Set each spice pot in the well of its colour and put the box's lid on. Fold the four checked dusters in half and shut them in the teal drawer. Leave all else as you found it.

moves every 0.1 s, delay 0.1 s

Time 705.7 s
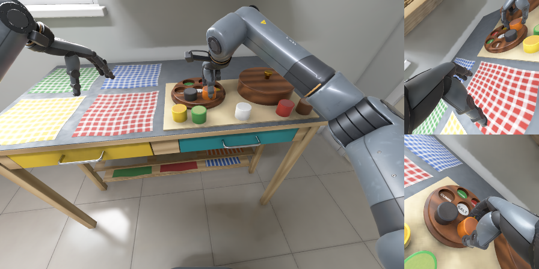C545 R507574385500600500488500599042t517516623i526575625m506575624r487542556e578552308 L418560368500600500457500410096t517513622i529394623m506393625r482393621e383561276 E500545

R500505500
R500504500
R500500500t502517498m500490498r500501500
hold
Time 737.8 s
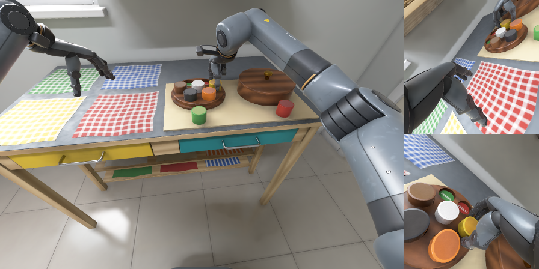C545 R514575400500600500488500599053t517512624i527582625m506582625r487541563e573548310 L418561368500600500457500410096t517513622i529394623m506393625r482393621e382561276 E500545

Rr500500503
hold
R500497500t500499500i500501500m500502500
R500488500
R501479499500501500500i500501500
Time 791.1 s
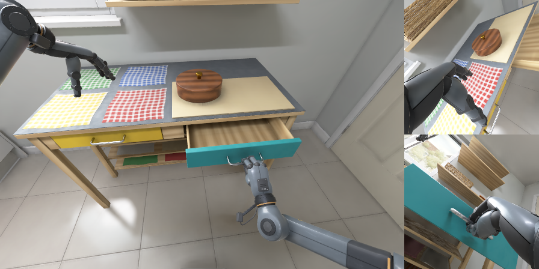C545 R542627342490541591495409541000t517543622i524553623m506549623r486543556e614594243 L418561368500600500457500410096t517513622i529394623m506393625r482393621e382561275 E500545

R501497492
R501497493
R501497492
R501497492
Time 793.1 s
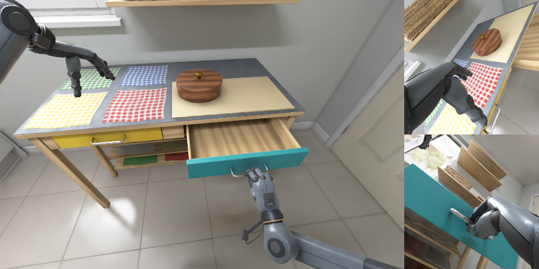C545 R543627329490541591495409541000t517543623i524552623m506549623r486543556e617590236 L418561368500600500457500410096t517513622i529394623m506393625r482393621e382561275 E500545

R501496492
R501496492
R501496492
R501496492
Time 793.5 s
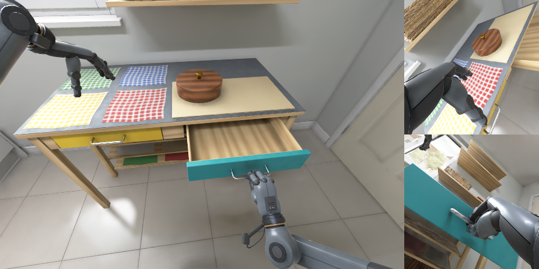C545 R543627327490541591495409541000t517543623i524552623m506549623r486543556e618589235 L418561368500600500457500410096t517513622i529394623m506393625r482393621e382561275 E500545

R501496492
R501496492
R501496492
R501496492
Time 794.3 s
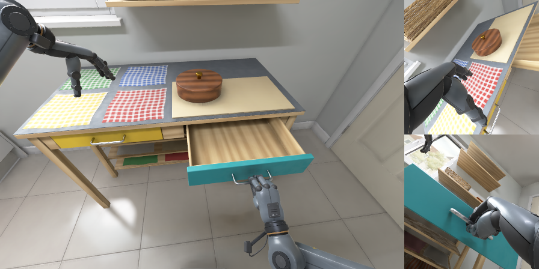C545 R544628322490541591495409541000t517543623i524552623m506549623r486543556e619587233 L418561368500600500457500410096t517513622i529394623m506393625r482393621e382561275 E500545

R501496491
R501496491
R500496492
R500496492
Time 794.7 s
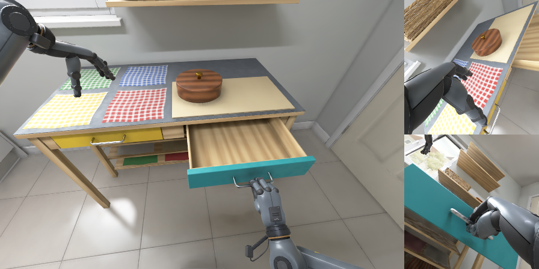C545 R544628320490541591495409541000t517543623i524552623m506549623r486543556e619587231 L418561368500600500457500410096t517513622i529394623m506393625r482393621e382561275 E500545

R501496492
R501496492
R501496492
R501496492
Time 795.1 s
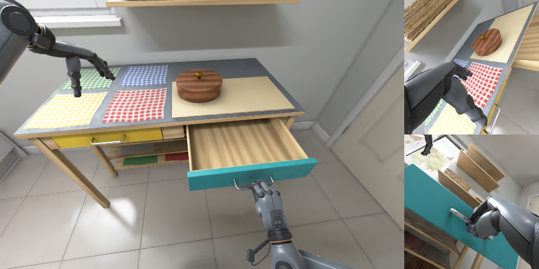C545 R545628317490541591495409541000t517543623i524552623m506549623r486543556e620586230 L418561368500600500457500410096t517513622i529394623m506393625r482393621e382561275 E500545

R500496492
R500496492t504529485
R501495492
R501495492
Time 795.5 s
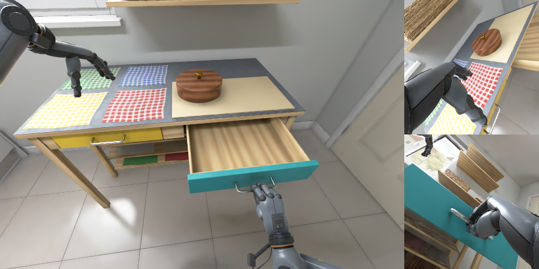C545 R545628315490541591495409541000t517543623i524552623m506549623r486543556e620585229 L418561368500600500457500410096t517513622i529394623m506393625r482393621e382561275 E500545

R500496492
R501496492
R501495491
R501495491
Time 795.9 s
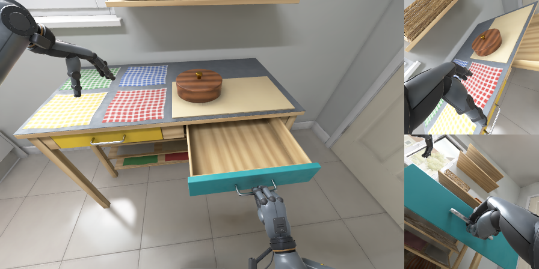C545 R545628312490541591495409541000t516543623i524552623m506548623r486543556e620584228 L418561368500600500457500410096t517513622i529394623m506393625r482393621e382561275 E500545

R500495492
R500495492
R501495492
R501495492
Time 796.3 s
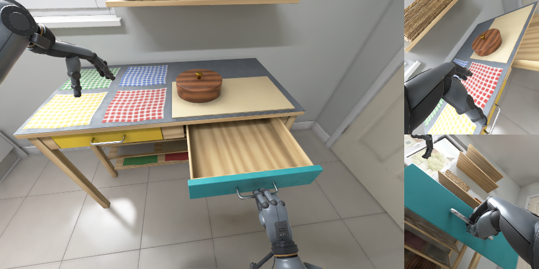C545 R545628310490541591495409541000t516542623i524552623m506548623r486543556e620583227 L417561368500600500457500410096t517513622i529394623m506393625r482393621e382561275 E500545

R500495492
R500495492
R501495491
R501495491
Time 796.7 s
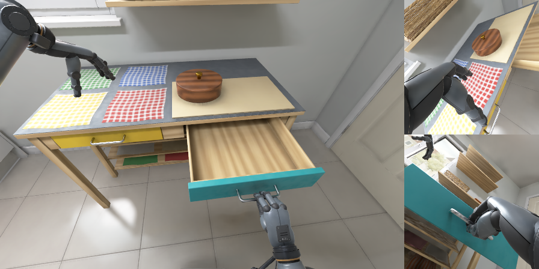C545 R546628307490541591495409541000t516542623i524552623m506548623r486543556e621582226 L417561368500600500457500410096t517513622i529394623m506393625r482393621e382561275 E500545

R500495492
R500495492
R501495491
R501495491
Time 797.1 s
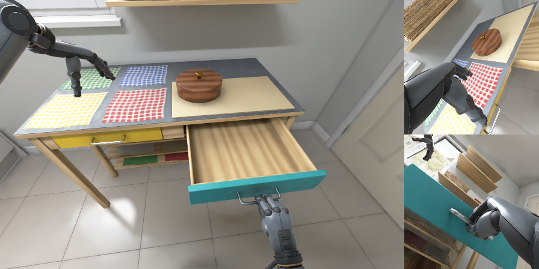C545 R546628305490541591495409541000t516542623i524552623m506548623r486543556e621582225 L417561368500600500457500410096t517513622i529394623m506393625r482393621e382561275 E500545

R500495492
R500495492
hold
R500499499
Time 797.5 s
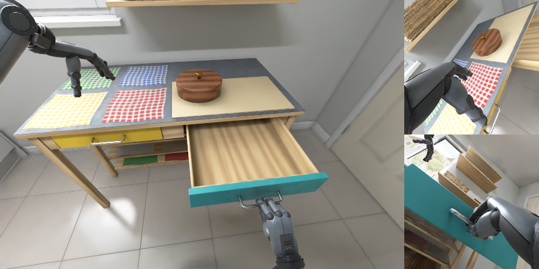C545 R546628303490541591495409541000t516542623i524552623m506548623r486543556e621581224 L417561368500600500457500410096t517513622i529394623m506393625r482393621e382561275 E500545

hold
Ri499488494m500488492
hold
hold
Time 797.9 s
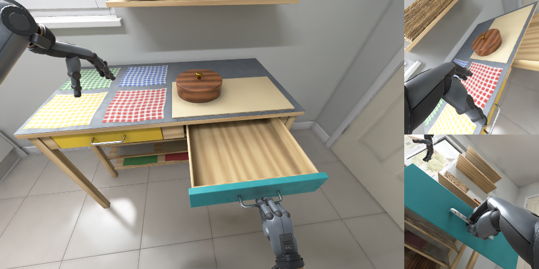C545 R546628303490541591495409540000t516543622i524552623m506548623r486543556e621581225 L418561368500600500457500410096t517513622i529394623m506393625r482393621e382561275 E500545

Rm500489493
R500499499i499488495
hold
R500499499
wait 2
Rt502516493i499493497m500494496
Rt500501500i500499500m500499500
Rt500499500i500501500m500501500
Rt500498499i500502500m500502500
Rt500498499i500503500m500503500
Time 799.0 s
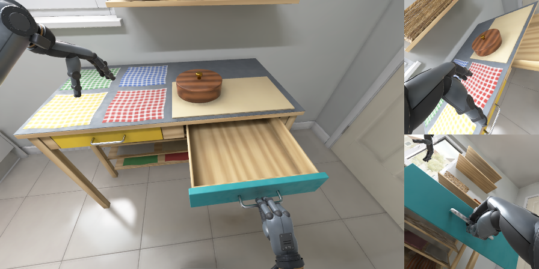C545 R546628303490541591495409540000t516541623i524553624m506549624r486543556e621581225 L418561368500600500457500410096t517513622i529394623m506393625r482393621e382561275 E500545

Rt500498499i500503500m500503500
Rt500492500i501508500m500511500r500499503
Rt500485501i501514501m500516501r500499505
Rt500481502i502518501m500518501r500499505
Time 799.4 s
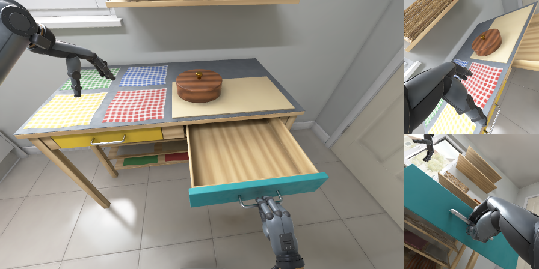C545 R546628303490541591495409540002t517538622i524557624m506554624r486543557e621581225 L418561368500600500457500410096t517513622i529394623m506393625r482393621e382561276 E500545

Ri501513501m500514501r500499505
Rr500499505
Rm500504500r500499504
Rr500499503
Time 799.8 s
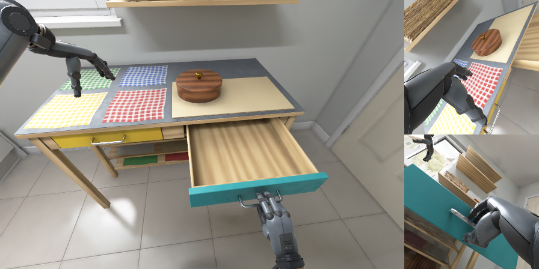C545 R546628303490541591495409541038t516520624i526574625m506573625r487541564e621581225 L418561368500600500457500410096t517513622i529394623m506393625r482393621e382561276 E500545

hold
R500500500
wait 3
R501495490
R502488481
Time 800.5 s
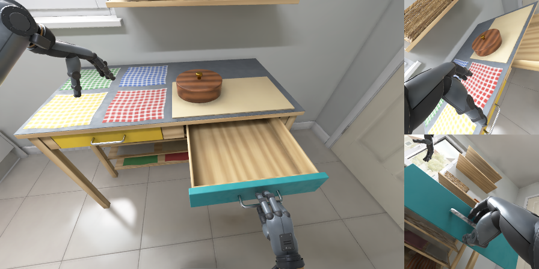C545 R546628303490541591495409541040t516518624i526575625m506575625r487540566e621581225 L418561368500600500457500410096t517513622i529394623m506393625r482393621e382561276 E500545

R502479482502500500500
R500472491504500501500
R497467504506500501500
R495465517507500501500
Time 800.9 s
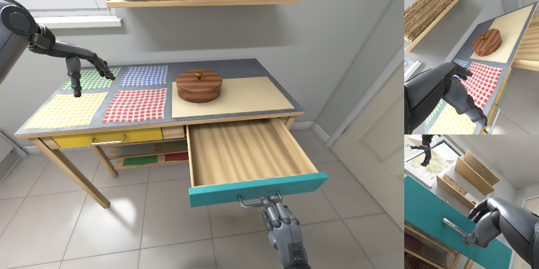C545 R547619297489539592495408538040t516518624i526575625m506575625r487540566e624574224 L418561368500600500457500410096t517513622i529394623m506393625r482393621e382561276 E500545

R492470529
R490476536500500500500
R489482539498500500500
R488485540497500500500
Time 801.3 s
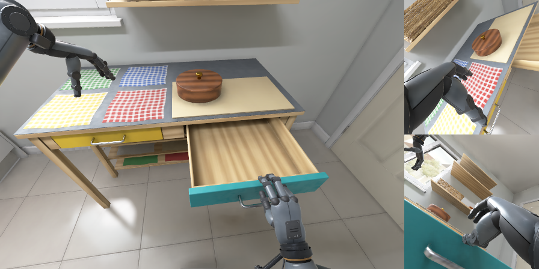C545 R544606308489534594496406533040t516518624i526575625m506575625r487540566e624574228 L418561368500600500457500410096t517513622i529394623m506393625r482393621e382561276 E500545

R487486541496500500500
R486486541496499499500e493517520
R484486539494499499500e492517523
R482486538491500499500e489520525
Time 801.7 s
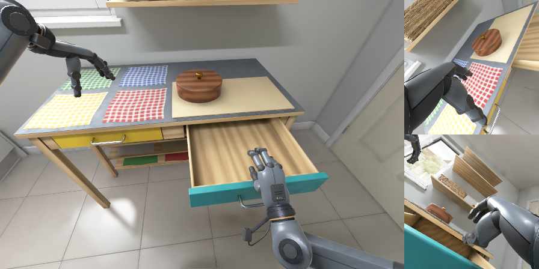C545 R538600326489538592495408538040t516518624i526575625m506575625r487540566e622581235 L418561368500600500457500410096t517513622i529394623m506393625r482393621e382561276 E500545

R480485536487500498500e487520528
R477484535485499498500e485518533
R475484533484498498500e482515540
R473485531483498498500e479510548
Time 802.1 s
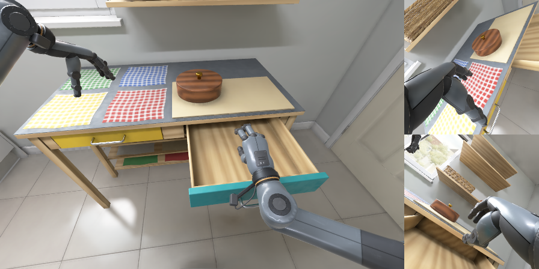C545 R530594342490554583493416554040t516518624i526575625m506575625r487540566e617589248 L418561368500600500457500410096t517513622i529394623m506393625r482393621e382561276 E500545

R472486529483499497500
R472487528482499497500
R472488526482499497500
R471489523483498497500
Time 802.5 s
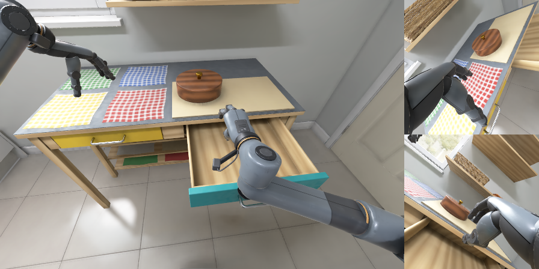C545 R518588354490574567490432573040t516518624i526575625m506575625r487540566e606592269 L418561368500600500457500410096t517513622i529394623m506393625r482393621e382561275 E500545

R470490521483498496500e468485546
R471491520483499496500e465482543
R471492518483499497500e464482537
R470492517484499497500
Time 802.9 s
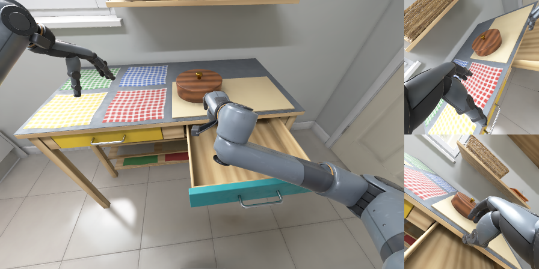C545 R506585363493589546485454588040t516518624i526575625m506575625r487540566e592586289 L418561368500600500457500410096t517513622i529394623m506393625r482393621e382561276 E500545

R473492515485499497500
R476494513487499498500
R482495510490499499500
R487496507493499499500
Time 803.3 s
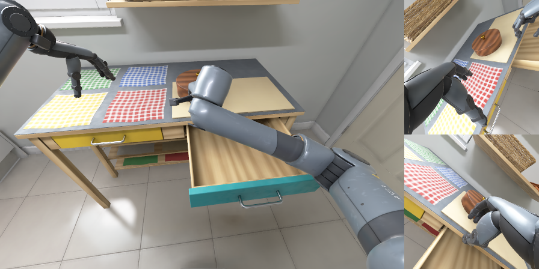C545 R494582369496597524482476596040t516518624i526575625m506575625r487540566e577579301 L418561368500600500457500410096t517513622i529394623m506393625r482393621e382561275 E500545

R494498504
R498499501
R500499500500500500500
hold
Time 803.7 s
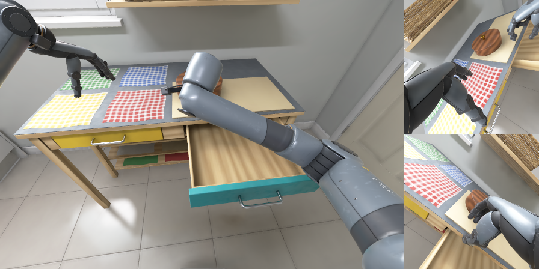C545 R491581371497598517481483597040t516518624i526575625m506575625r487540566e572577304 L418561368500600500457500410096t517513622i529394623m506393625r482393621e382561275 E500545

R500500500
hold
hold
B500500502
B500500509
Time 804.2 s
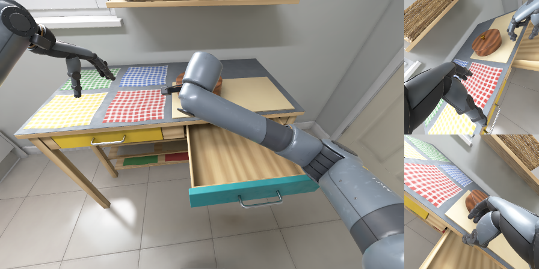C545 R490581371497599517481483597040t516518624i526575625m506575625r487540566e572576304 L418561368500600500457500410096t517513622i529394623m506393625r482393621e382561275 E500545

B500500519
R499500499 L499500499 B500500531
L498500499 B500500540
B500500549
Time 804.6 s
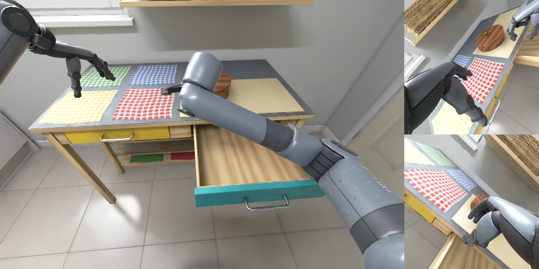C545 R490581371497599517481483597040t516518624i526575625m506575625r487540566e573576303 L417561368500600500457500410096t517513622i529394623m506393625r482393621e383561277 E500545

R499499500 B500500556
L499499499 B500500562
R499500500 B500500568
R499500499 L499500499 B500500573
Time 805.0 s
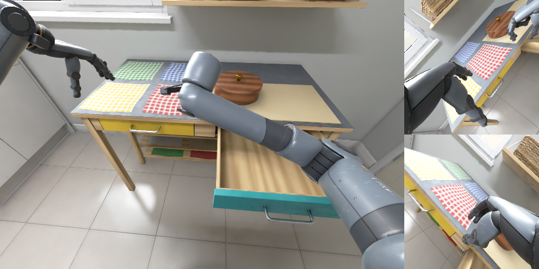C545 R490581371497599517481483597040t516518624i526575625m506575625r487540566e574576302 L417561367500600500457500410096t517513622i529394623m506393625r482393621e384561278 E500545

B500500577
B500500580
B500500581
B500500580
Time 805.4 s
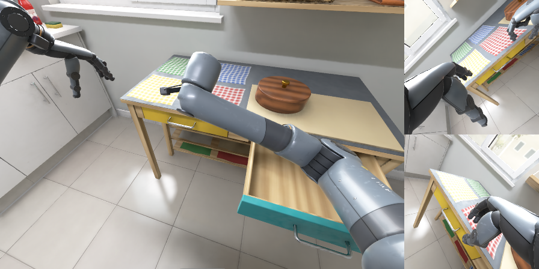C545 R490581371497599517481483597040t516518624i526575625m506575625r487540566e574576302 L417561367500600500457500410096t517513622i529394623m506393625r482393621e384561278 E500545

B500500580
B500500578
B500500574
B500500567
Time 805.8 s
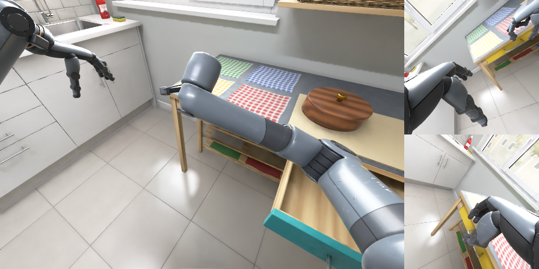C545 R490581371497599517481483597040t516518624i526575625m506575625r487540566e574576302 L417561367500600500457500410096t517513622i529394623m506393625r482393621e384561278 E500545

B500500561
B500500554
R501500500 B500500546
L501500500 B500500537
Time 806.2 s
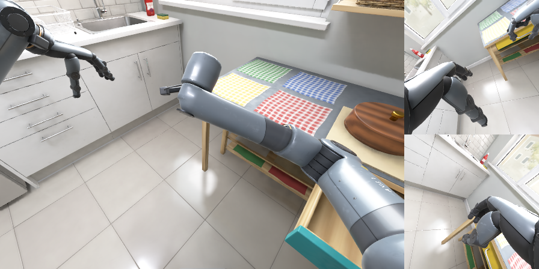C545 R490581371497599517481483597040t516518624i526575625m506575625r487540566e573576303 L417561367500600500457500410096t517513622i529394623m506393625r482393621e383561277 E500545

R502500500 B500500527
L502499501 B500500518
R502500500 L503499501 B500500508
B507500501
